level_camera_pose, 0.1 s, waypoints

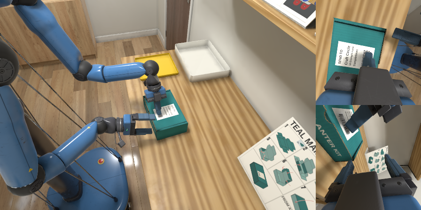R -43 728 527, 97 18 14, 17 -98 2, 94. L -8 766 632, 15 91 -38, -95 2 -32, 0. Base. Camera 867, -1 75 66, 100 2 0
R489682382597518514517402502094 L498691408515591462405502468000 B500500500

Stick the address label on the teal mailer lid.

R489682382597517514517402502094
